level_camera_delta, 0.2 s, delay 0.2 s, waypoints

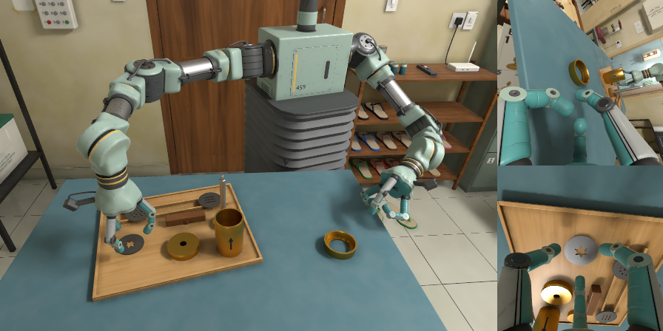R -272 556 550, 0 100 0, 13 0 99, 67, tips 0 -42 147, 36 21 147, -36 21 147. L 318 547 629, -72 34 -61, -26 -94 -22, 9, tips 0 0 147, 16 -9 108, -16 -9 108. Base. Camera 1402, 1 55 83, 100 -1 0

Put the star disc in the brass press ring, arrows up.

R498524504500500500482t500510500i492496500m508495500 L499499499500500500501t500501500i500500501m500500501 B500500500
